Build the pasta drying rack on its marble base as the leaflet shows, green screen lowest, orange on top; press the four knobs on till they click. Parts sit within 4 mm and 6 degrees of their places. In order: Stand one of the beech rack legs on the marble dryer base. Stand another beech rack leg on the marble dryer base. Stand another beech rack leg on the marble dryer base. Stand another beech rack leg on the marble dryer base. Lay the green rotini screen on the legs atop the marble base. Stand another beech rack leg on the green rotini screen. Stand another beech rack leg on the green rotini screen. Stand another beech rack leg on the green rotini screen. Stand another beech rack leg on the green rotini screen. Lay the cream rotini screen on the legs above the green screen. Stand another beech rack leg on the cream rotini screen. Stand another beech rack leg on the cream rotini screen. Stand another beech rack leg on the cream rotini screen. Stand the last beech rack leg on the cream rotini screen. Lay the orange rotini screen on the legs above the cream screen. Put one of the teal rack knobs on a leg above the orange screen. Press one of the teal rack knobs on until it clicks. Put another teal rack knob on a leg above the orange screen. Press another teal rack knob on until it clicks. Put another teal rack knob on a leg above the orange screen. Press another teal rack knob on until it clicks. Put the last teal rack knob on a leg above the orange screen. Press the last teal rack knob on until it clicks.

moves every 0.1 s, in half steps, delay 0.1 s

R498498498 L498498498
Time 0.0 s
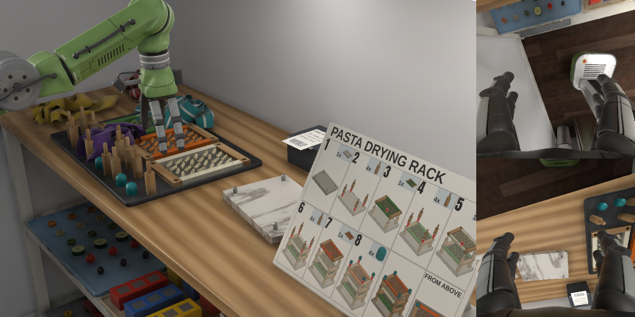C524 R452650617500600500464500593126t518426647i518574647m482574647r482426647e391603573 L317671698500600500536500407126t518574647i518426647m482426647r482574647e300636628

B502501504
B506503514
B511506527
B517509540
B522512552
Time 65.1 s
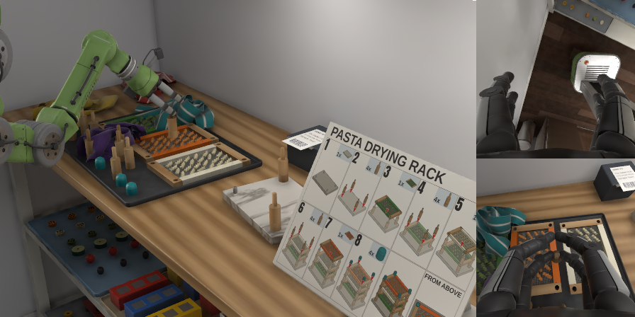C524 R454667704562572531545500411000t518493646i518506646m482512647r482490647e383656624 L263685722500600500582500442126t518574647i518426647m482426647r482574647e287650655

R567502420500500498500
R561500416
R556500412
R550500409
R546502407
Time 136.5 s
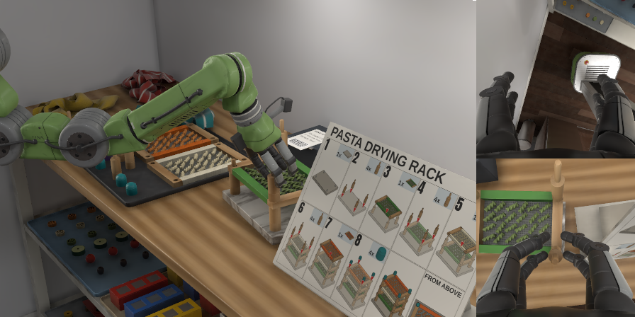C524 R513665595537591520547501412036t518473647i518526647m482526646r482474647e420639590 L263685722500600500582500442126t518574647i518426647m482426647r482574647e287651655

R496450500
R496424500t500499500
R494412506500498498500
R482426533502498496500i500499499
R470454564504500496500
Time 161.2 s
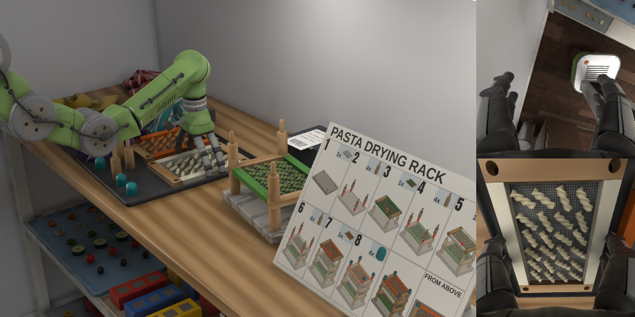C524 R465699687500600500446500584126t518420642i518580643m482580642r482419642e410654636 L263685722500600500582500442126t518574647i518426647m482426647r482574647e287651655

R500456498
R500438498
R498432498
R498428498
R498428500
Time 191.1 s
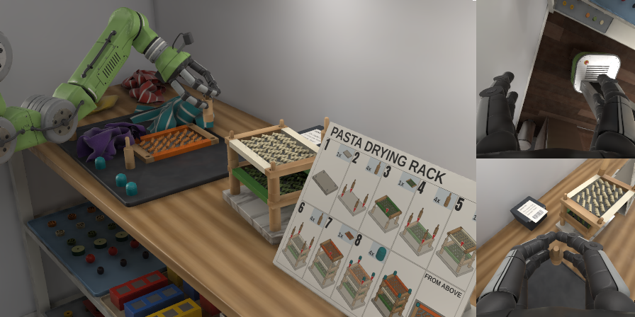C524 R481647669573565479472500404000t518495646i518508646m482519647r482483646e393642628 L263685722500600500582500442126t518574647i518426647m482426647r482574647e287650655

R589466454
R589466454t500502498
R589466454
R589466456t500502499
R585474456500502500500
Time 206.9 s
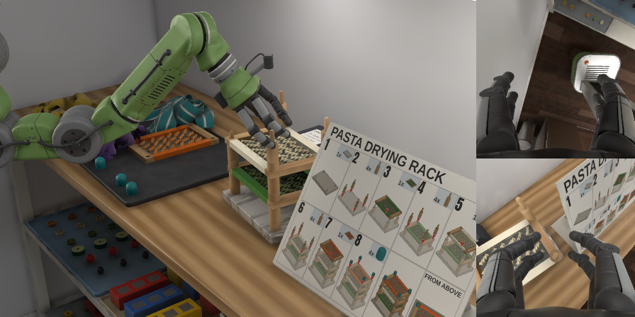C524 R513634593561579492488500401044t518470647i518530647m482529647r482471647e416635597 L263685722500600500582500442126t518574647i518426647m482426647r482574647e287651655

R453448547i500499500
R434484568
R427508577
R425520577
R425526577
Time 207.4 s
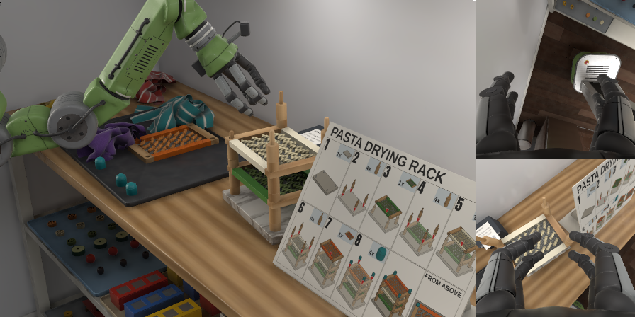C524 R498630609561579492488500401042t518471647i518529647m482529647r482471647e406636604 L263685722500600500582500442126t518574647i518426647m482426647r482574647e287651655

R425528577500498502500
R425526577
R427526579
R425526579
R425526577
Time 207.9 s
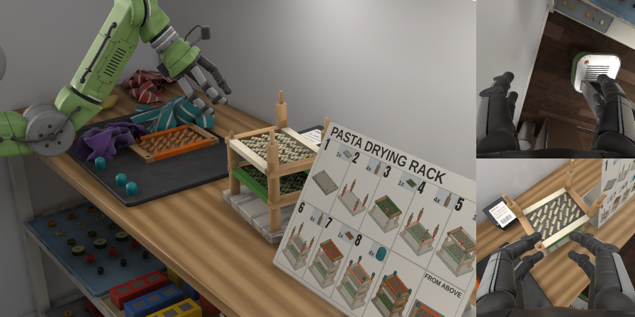C524 R478636630562578493489500401042t518471647i518529647m482529647r482471647e391642609 L263685722500600500582500442126t518574647i518426647m482426647r482574647e287651655

R425528577502498502500
R427528577
R427528579500498502500
R427526579
R427526577500498502500
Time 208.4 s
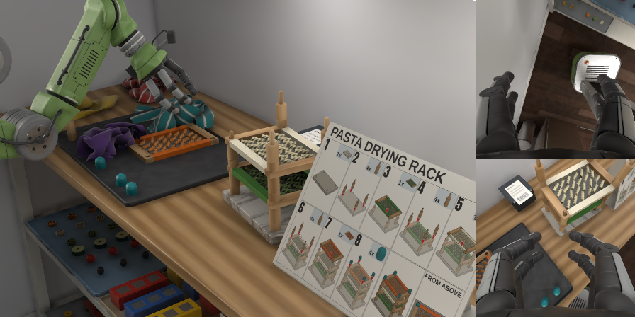C524 R458643652561579494490500401042t518471647i518529647m482529647r482471647e381644612 L263685722500600500582500442126t518574647i518426647m482426647r482574647e287651655

R427526577500496500500
R427526577
R427524575
R427526577502498502500
R427526577
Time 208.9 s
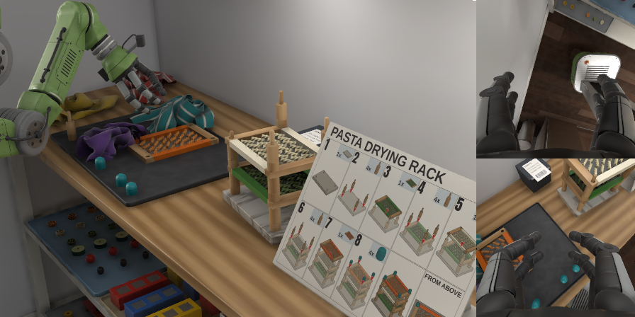C524 R438650673562578494491500400042t518471647i518529647m482529647r482471647e376644618 L263685722500600500582500442126t518574647i518426647m482426647r482574647e287651655

R429524577500496502500
R427524577
R427524575
R429524575502498500500
R429524577502496500500
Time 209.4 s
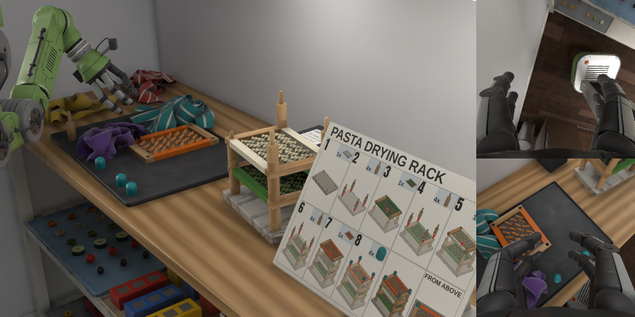C524 R418657695562579495493499400042t518471647i518529647m482529647r482471647e371642631 L263685722500600500582500442126t518574647i518426647m482426647r482574647e287651655

R429524577502496502500
R429524577
R429524575502496502500
R429524575
R429524577
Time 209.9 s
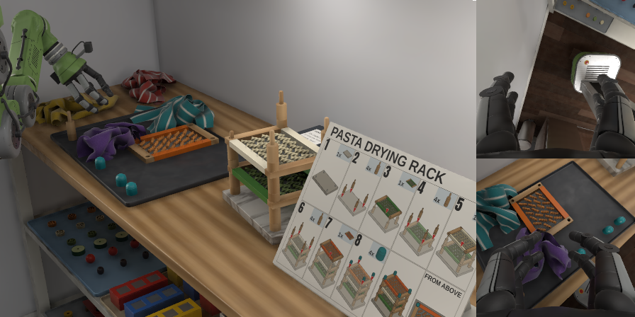C524 R398664717562578496495499400042t518471647i518529647m482529647r482471647e364639648 L263685722500600500582500442126t518574647i518426647m482426647r482574647e287651655

R429524577502496502500
R431524575
R434522570504496502500
R444518560
R461514543
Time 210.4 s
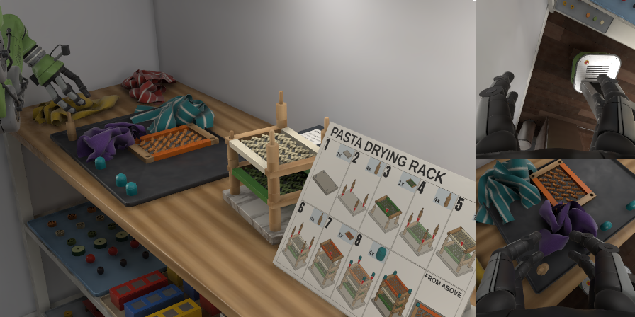C524 R377672739562578497496499400042t518471647i518529647m482529647r482471647e354632665 L263686722500600500582500442126t518574647i518426647m482426647r482574647e287651655

R478508525
R493502510
hold
hold
hold
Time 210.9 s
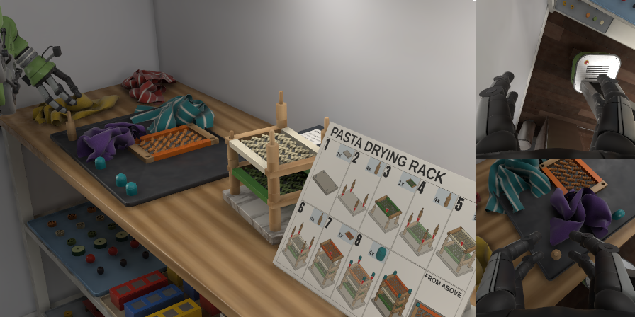C524 R374673742562579498497500400042t518471647i518529647m482529647r482471647e352630668 L263685722500600500582500442126t518574647i518426647m482426647r482574647e287651655

hold
hold
hold
R504498494
hold
R504500496
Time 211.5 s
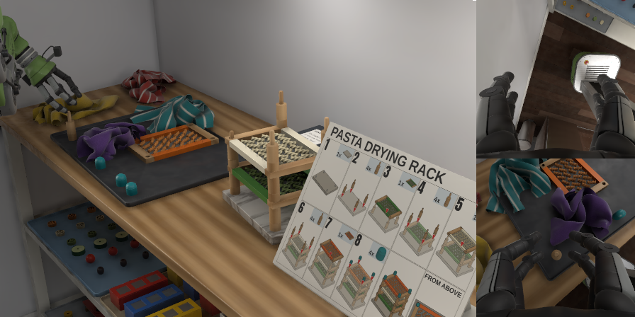C524 R375673742561579498497500400042t518471647i518529647m482529647r482471647e353631668 L263686722500600500582500442126t518574647i518426647m482426647r482574647e287651655

hold
hold
R500518498t500503500i500497500m500498500r500502500
R500540498t500506500i500494500m500495500r500505500
R500550498t500506500m500495500
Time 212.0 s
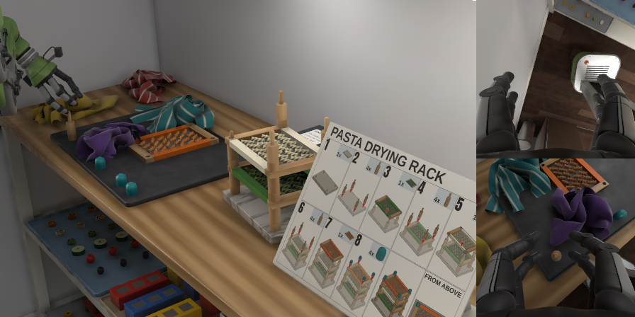C524 R375677742561579498497500400037t518474647i518527647m482527647r482473647e353632668 L263686722500600500582500442126t518574647i518426647m482426647r482574647e287651655

R500548498t500506500i500494500m500495500r500505500
R500534498t500506500i500494500m500495500r500505500
R500520498t500506500i500494500m500495500r500505500
Rt500506500i500494500m500495500r500505500
R502500496t500506500i500494500m500495500r500505500
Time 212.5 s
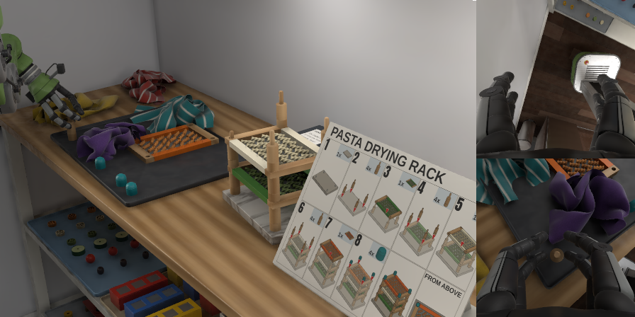C524 R375686743561579498497500400018t518483647i518518647m482520647r482480647e353635668 L263686722500600500582500442126t518574647i518426647m482426647r482574647e287651655

Rt500506500i500494500m500495500r500505500
Rt500506500i500494500m500499500r500501500
Rt500506500i500494500r500499500
Rt500506499i500494499
Ri500494499
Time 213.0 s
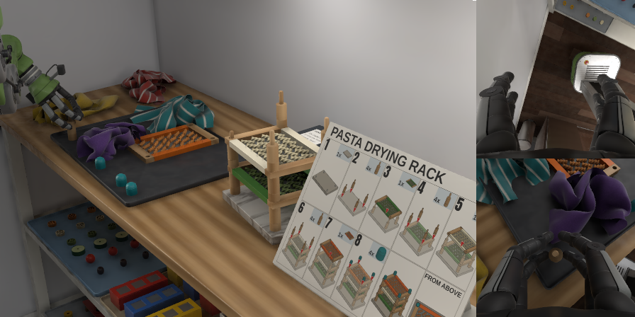C524 R375686742561579498497500400002t518492647i518510647m482519647r482481647e353636668 L263686722500600500582500442126t518574647i518426647m482426647r482574647e287651655

Ri500496498m500495498r500505498
Rt500505497i500492496m500489496r500511496
Ri500492496m500489496r500511496
Rt500502499i500497499m500494499r500506499
Ri500497499
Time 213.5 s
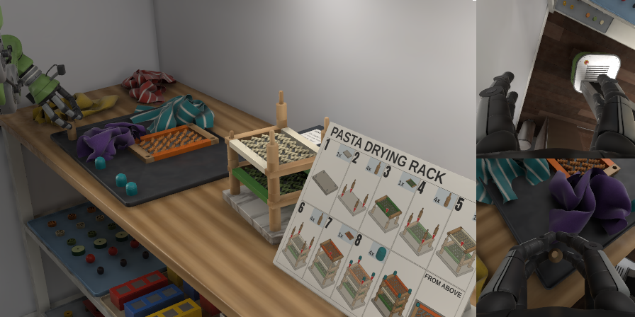C524 R375686742561579498497500400000t518494646i518507646m482517646r482482646e353636668 L263686722500600500582500442126t518574647i518426647m482426647r482574647e287651655

R502484494
R505464492m500494498r500506498
R525452476
R547452455
R564458438
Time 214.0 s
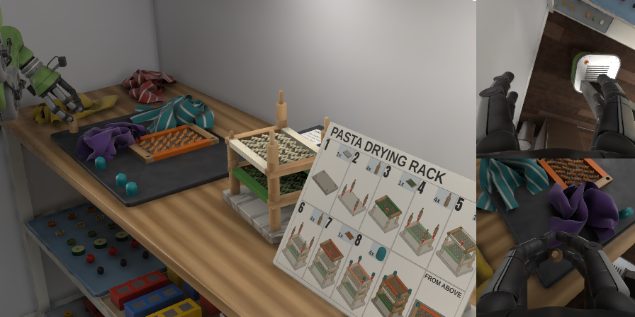C524 R380677738561579499498501400000t518494646i518507646m482517647r482482647e356638663 L263686722500600500582500442126t518574647i518426647m482426647r482574647e287651655

R574466431
R578470429
R576470429
R576470429
R576472429
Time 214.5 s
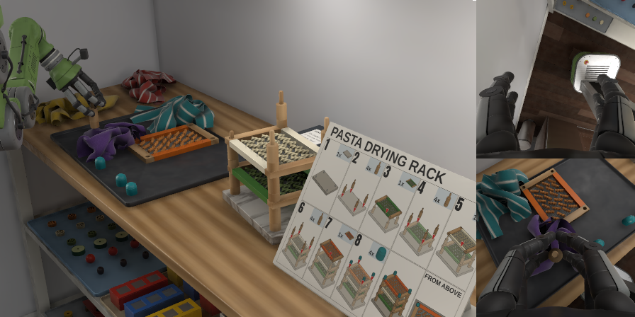C524 R402668718561579500498501400000t518494646i518507646m482517647r482482647e366644647 L263686722500600500582500442126t518574647i518426647m482426647r482574647e287651655

R576472429
R578470429498504498500
R578470429
R578470429
R578470429
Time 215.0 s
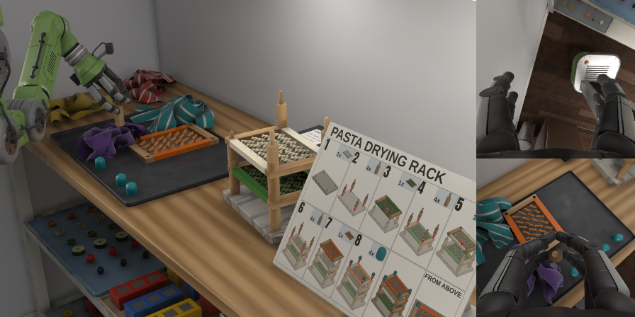C524 R423660699561579499497501400000t518494646i518507646m482517647r482482647e373646634 L263686722500600500582500442126t518574647i518426647m482426647r482574647e287651655

R578472429e524508466 Le500498500
R575472427e524506468
R576470429e522502473 Le500498500
R576470429
R576472429498502498500
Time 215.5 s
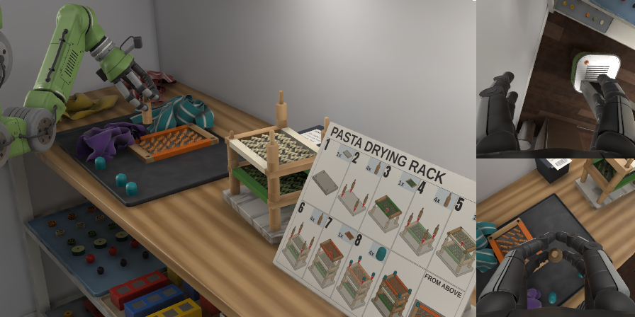C524 R442653682561579498497501400000t518494646i518507646m482517647r482482647e380648625 L263685722500600500582500442126t518574647i518426647m482426647r482574647e287650655

R576470429
R574470429
R574470431
R574470431500502500500
R574470429
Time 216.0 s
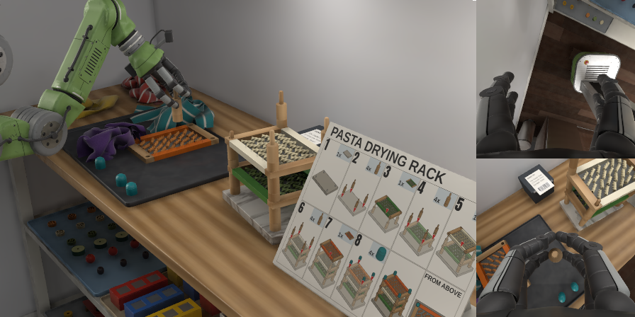C524 R465644661561579497495500400000t518494646i518507646m482517647r482482647e388646620 L263685722500600500582500442126t518574647i518426647m482426647r482574647e287650655

R574470429
R574470431
R574468431
R572474431
R568484434
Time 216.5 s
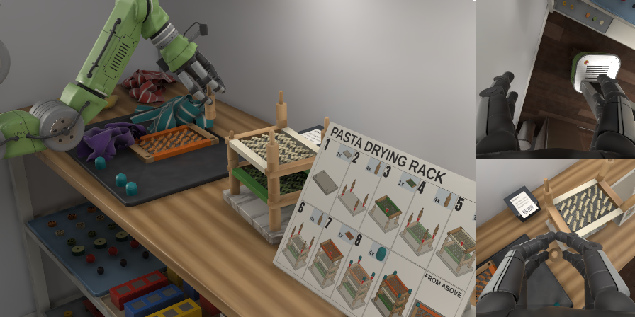C524 R485637643561579497495500400000t518494646i518507646m482517647r482482647e399641616 L263685722500600500582500442126t518574647i518426647m482426647r482574647e287650655

R551500451500502498500
R528518472
R509522489
R500510496
hold
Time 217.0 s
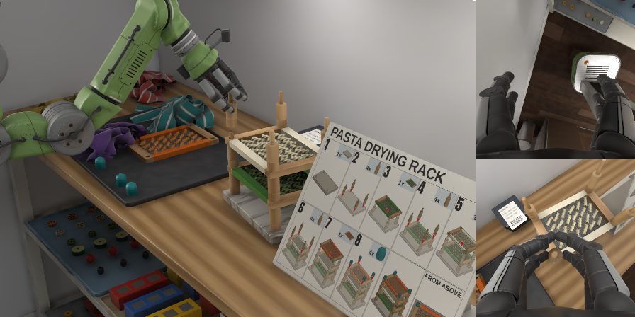C524 R491640637561579497494500400000t518494646i518507646m482517647r482482647e403643614 L263685722500600500582500442126t518574647i518426647m482426647r482574647e287650655

hold
hold
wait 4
R496498500
hold
hold
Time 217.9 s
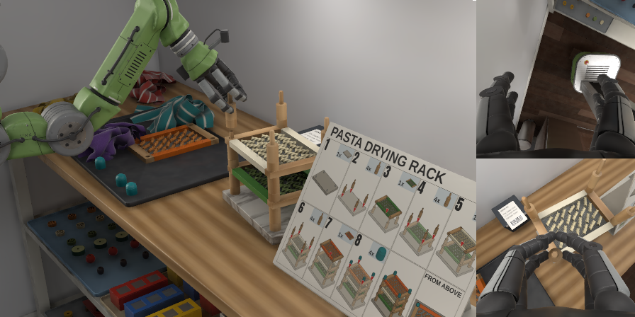C524 R491640638561579497494500400000t518494646i518507646m482517647r482482647e403643614 L263685722500600500582500442126t518574647i518426647m482426647r482574647e287650655

R498500498
R496502498
R496504498
R498508498
R498510498
R498514498
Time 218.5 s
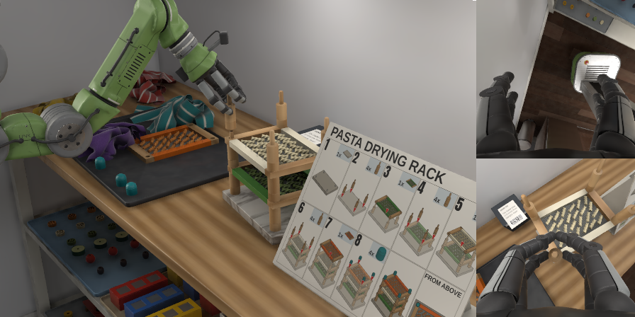C524 R491642638561579497494500400000t518494646i518507646m482517647r482482647e402645614 L263685722500600500582500442126t518574647i518426647m482426647r482574647e287650655

R498518498
R498520498
R498518498
R500510498
hold
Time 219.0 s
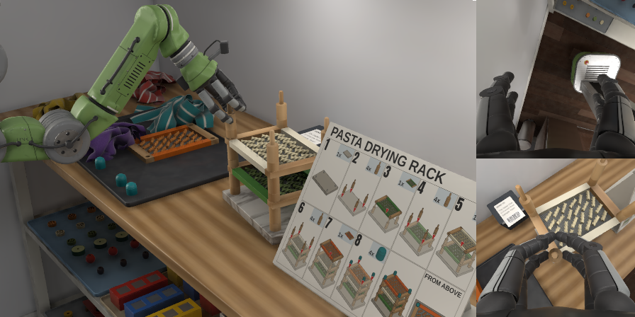C524 R491647638561579497494500400000t518494646i518507646m482517647r482482647e400648613 L263685722500600500582500442126t518574647i518426647m482426647r482574647e287650655

hold
Rt500501500i500498499m500495499r500505499
R498498498500498500500t500483505i500516504m500512503r500489503
R498498498500496500500t500449505i500552504m500544502r500457502
R498496498500496500500t500430495i500573494m500564493r500437493
R498478498t500443488i500560488m500554489r500447489
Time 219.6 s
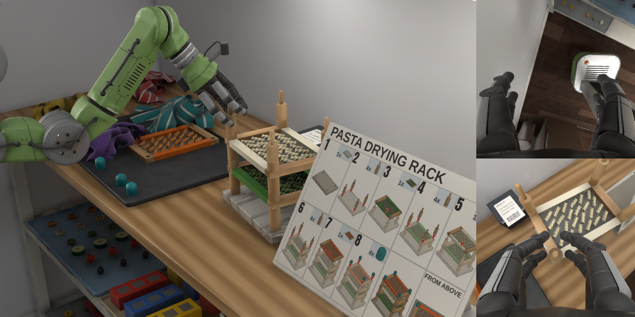C524 R491647638561579498497500400090t518446652i518552651m482555650r482445650e400648613 L263685722500600500582500442126t518574647i518426647m482426647r482574647e287650655

R498454498t500469488i500534488
R498426500
R496416506t500496499
R482444531500494498500m500501499
R468486560500488498500t500498500r500499500
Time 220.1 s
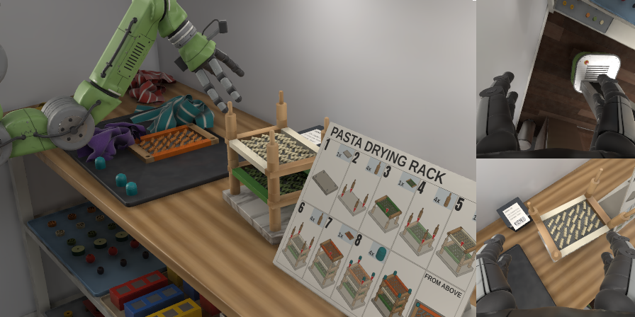C524 R490631639562579498497500400126t518414640i518585640m482585640r482415640e404637616 L263685722500600500582500442126t518574647i518426647m482426647r482574647e287650655

R461522573500486498500t500501499
R459544577502486496500
R459554577502486496500t500501500
R459554575500484498500
R461554577500484498500
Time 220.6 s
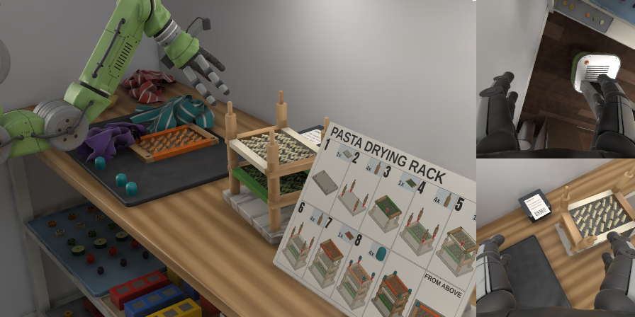C524 R480640660564577506510500401126t518415640i518585640m482585639r482414640e396646620 L263685722500600500582500442126t518574647i518426647m482426647r482574647e287650655

R461554577502484496500
R459554575502484496500
R459554575502484498500
R461554575502484498500
R461554575502484498500
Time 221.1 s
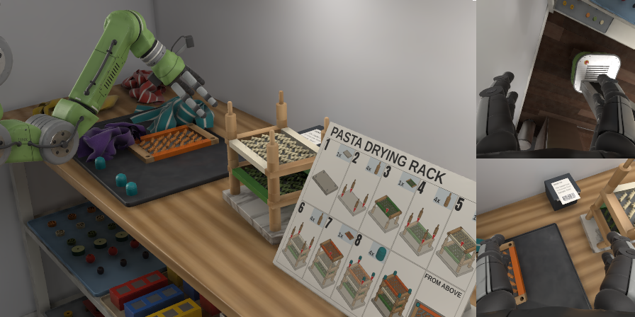C524 R468657684564575517526499403126t518415640i518585640m482585639r482414640e389654623 L263685722500600500582500442126t518574647i518426647m482426647r482574647e287650655

R461554575504484496500
R461554575504484496500
R459554575502484498500
R459554577502482498500
R461552577504482496500
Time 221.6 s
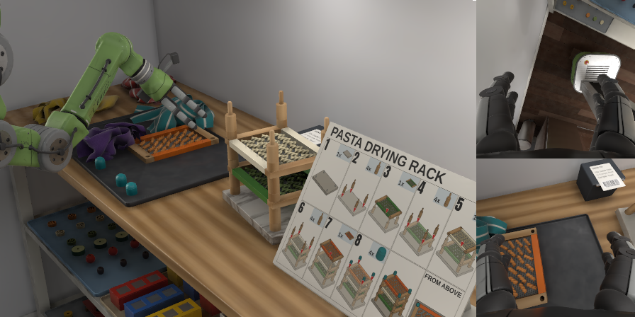C524 R457672705563573527540499408126t518415640i518585640m482585639r482414640e385660627 L263685722500600500582500442126t518574647i518426647m482426647r482574647e287650655

R461552575504484498500
R462552571502484498500
R466546564504484498500
R475534548504488498500
R484522531502492498500
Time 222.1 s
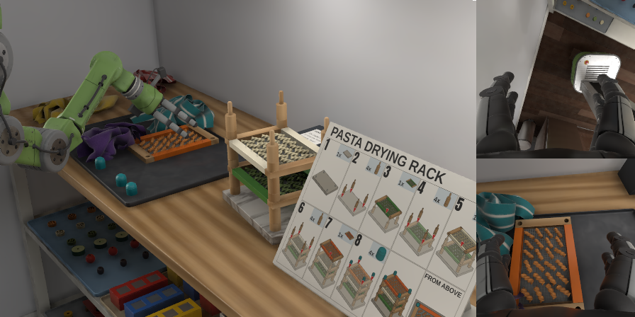C524 R447685723560571536551500414126t518415640i518585640m482585639r482414640e382662632 L263685722500600500582500442126t518574647i518426647m482426647r482574647e287650655

R491510515
R498502504502498500500
hold
hold
hold
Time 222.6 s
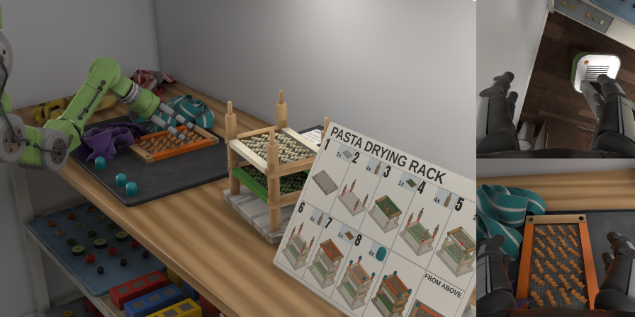C524 R446687727560571538553500415126t518415640i518585640m482585639r482414640e382662633 L263685722500600500582500442126t518574647i518426647m482426647r482574647e287650655

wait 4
R502498496
hold
hold
hold
R500508498
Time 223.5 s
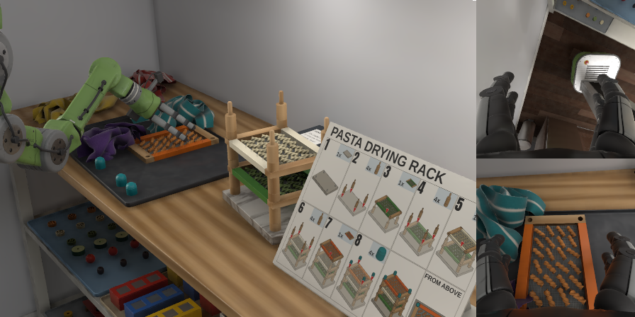C524 R446687726560571538553500415126t518415640i518585640m482585639r482414640e382662633 L263685722500600500582500442126t518574647i518426647m482426647r482574647e287650655

R500520496
R500526496
R500526496
R500522498
R498520498
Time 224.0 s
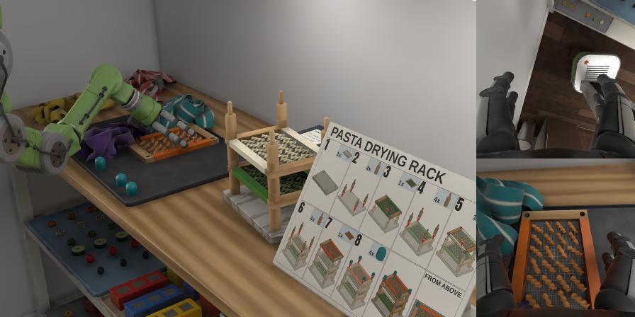C524 R446693726560571538553500415126t518415640i518585640m482585639r482414640e382664632 L263685722500600500582500442126t518574647i518426647m482426647r482574647e287650655

R498514498
R500508498
hold
hold
hold
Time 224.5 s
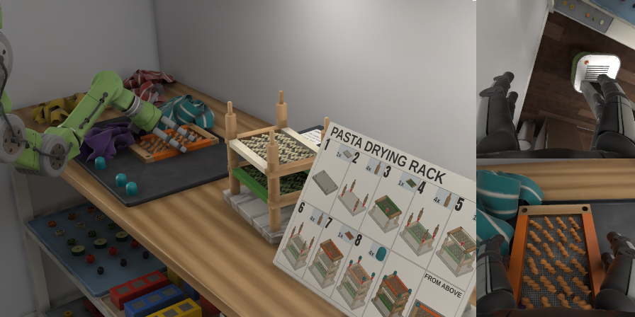C524 R446696726560571538553500415126t518415640i518585640m482585640r482415640e382665631 L263685722500600500582500442126t518574647i518426647m482426647r482574647e287650655

Rt500506504i500495504m500495504r500506504
Rt500512507i500489507m500490507r500511507
Rt500512506i500487507m500488507r500501501
Rt500510503i500487504m500499500r500499499
Rt500507500i500494501
Ri500496500
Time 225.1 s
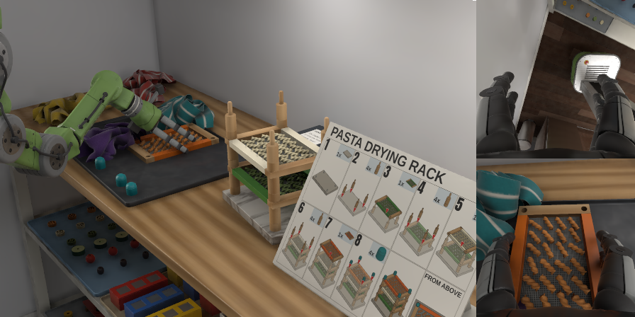C524 R446696726560571538553500415123t518430647i518570647m482583642r482414640e382665631 L263685722500600500582500442126t518574647i518426647m482426647r482574647e287650655

Rt500501500i500498500r500501500
Rt500496500m500497502r500504502
Rt500499501i500485504m500483507r500517507
Rt500515504i500463504m500463510r500537511
Rt500532504i500444497m500441507r500558509
Rt500532502i500449492m500437505r500562507
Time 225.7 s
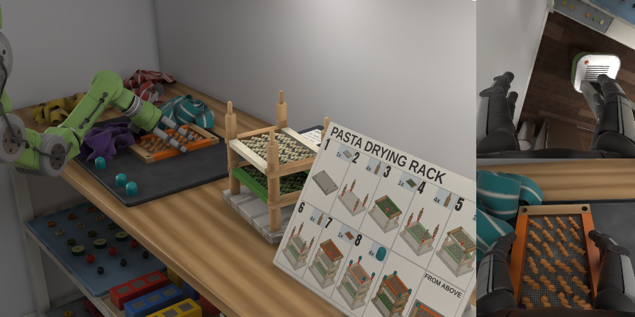C524 R446696726560571538553500415072t518446650i518534651m482579643r482418641e382665631 L263685722500600500582500442126t518574647i518426647m482426647r482574647e287650655

Rt500520500i500469492r500562507
Rt500474496i500552500m500487504r500517506
Rm500485504r500520506
Rm500482505r500523507
Rm500479506r500526508
